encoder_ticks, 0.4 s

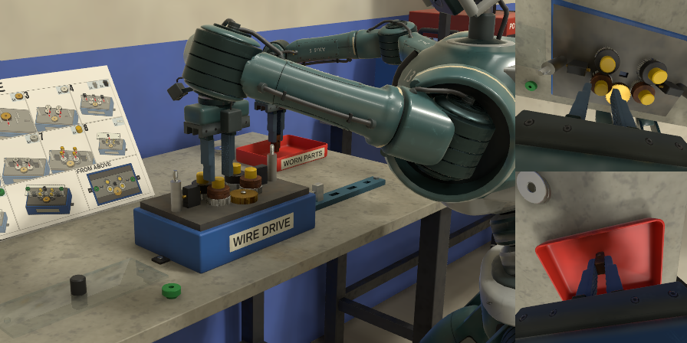R joints 103 60 -116 59 -77 80 22, 516 -526 55, 1 0 -100, -43 -90 -1, 13. L joints 110 22 -102 96 108 -85 45, 443 53 139, -1 1 -100, -44 -90 0, 32. Torso joints 320. Base. Camera -4 1191 514, 30 -91 -29, -95 -31 0
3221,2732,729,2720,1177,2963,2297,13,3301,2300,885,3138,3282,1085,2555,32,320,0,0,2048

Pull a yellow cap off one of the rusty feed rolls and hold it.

3202,2730,730,2717,1179,2944,2295,0,3284,2300,877,3143,3265,1100,2559,32,320,0,0,2048
